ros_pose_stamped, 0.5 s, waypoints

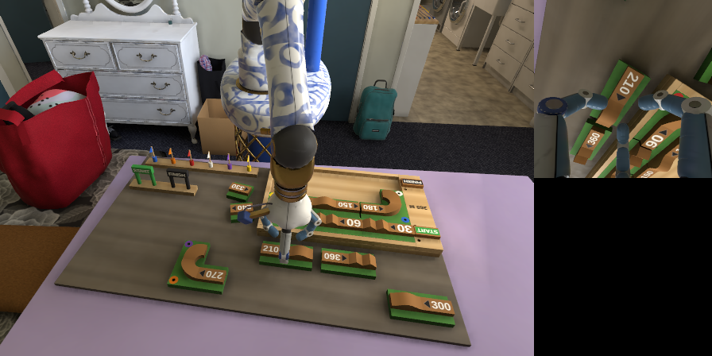R 547 91 46, 0 0 -100, -100 8 0, 46, tips 0 -31 133, 27 16 132, -26 15 133. Base. Camera 982 78 594, -76 -5 -65, -7 100 0
pose: {position: {x: 0.5468, y: 0.0910, z: 0.0460}, orientation: {x: 0.678, y: -0.735, z: 0.000, w: 0.003}}
gripper: {position: 0.0456}
thumb: {thumb_x: 0.0000, thumb_y: -0.0313, thumb_z: 0.1330}
index: {index_x: 0.0267, index_y: 0.0157, index_z: 0.1323}
middle: {middle_x: -0.0262, middle_y: 0.0151, middle_z: 0.1327}
base: {forward: 0.0000, left: 0.0000, turn_left: 0.000}

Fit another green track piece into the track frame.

pose: {position: {x: 0.5486, y: 0.0923, z: 0.0267}, orientation: {x: 0.677, y: -0.736, z: 0.002, w: 0.000}}
gripper: {position: 0.0453}
thumb: {thumb_x: 0.0000, thumb_y: -0.0312, thumb_z: 0.1330}
index: {index_x: 0.0270, index_y: 0.0150, index_z: 0.1324}
middle: {middle_x: -0.0264, middle_y: 0.0153, middle_z: 0.1328}
